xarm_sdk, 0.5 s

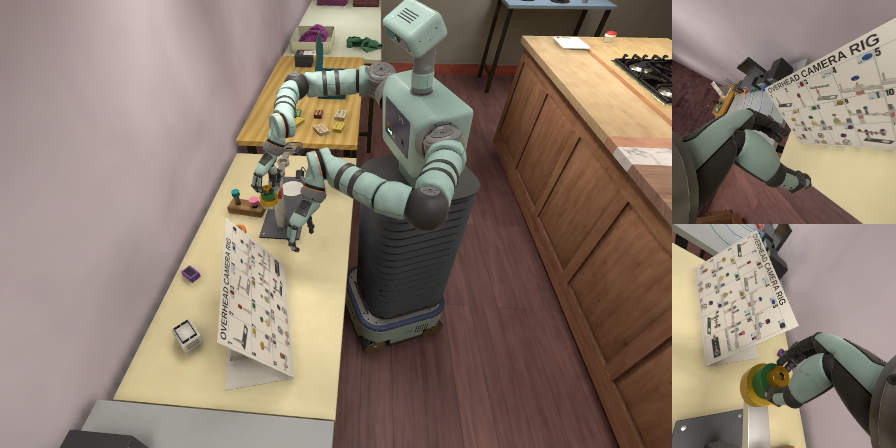R 530 15 1038, 0 -1 -100, 87 48 -1, 33, tips 13 17 104, 18 62 105, 3 62 106. L 476 297 1069, -5 5 -100, -77 -64 1, 59, tips 13 -3 105, 18 -75 105, 3 -75 106. Base. Camera 571 947 1762, -20 -68 -70, -96 29 -1
right.set_servo_cartesian([530.3, 15.0, 1037.9, -179.5, 0.5, 119.0])
right.set_gripper_position(344)
right.move_thumb(12.7, 16.8, 104.2)
right.move_index(18.1, 61.9, 105.4)
right.move_middle(3.5, 62.2, 105.6)
left.set_servo_cartesian([476.2, 297.3, 1069.5, 179.5, 4.3, -50.6])
left.set_gripper_position(623)
left.move_thumb(12.9, -3.4, 104.7)
left.move_index(17.5, -75.0, 105.5)
left.move_middle(3.4, -75.3, 105.7)
base.move(0.0, 0.0, 0.0)

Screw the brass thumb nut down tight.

right.set_servo_cartesian([531.0, 12.3, 1038.8, -179.7, -0.1, 178.9])
right.set_gripper_position(357)
right.move_thumb(12.4, 16.6, 104.2)
right.move_index(18.0, 62.4, 105.4)
right.move_middle(3.4, 62.3, 104.9)
left.set_servo_cartesian([476.3, 297.7, 1069.3, 179.5, 4.4, -50.6])
left.set_gripper_position(628)
left.move_thumb(12.9, -3.5, 104.7)
left.move_index(17.5, -75.2, 105.5)
left.move_middle(3.5, -75.5, 105.7)
base.move(0.1, -0.1, 0.0)
